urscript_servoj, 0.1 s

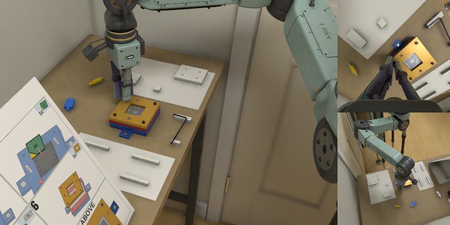R joints 82 108 -86 101 -71 91 -14, 657 -247 46, 0 0 -100, -54 84 0, 5. Torso joints 546. Base. Camera 494 461 594, 6 -76 -64, -99 -10 3
servoj([1.4353, 1.8859, -1.4978, 1.7565, -1.2452, 1.5852, -0.2364])
rq_move(245)
set_torso([0.546])
set_base([0.000, 0.000, 0.0000])

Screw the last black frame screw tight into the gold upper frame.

servoj([1.4362, 1.9111, -1.5164, 1.7491, -1.2272, 1.5636, 0.2698])
rq_move(255)
set_base([0.000, 0.000, -0.0001])
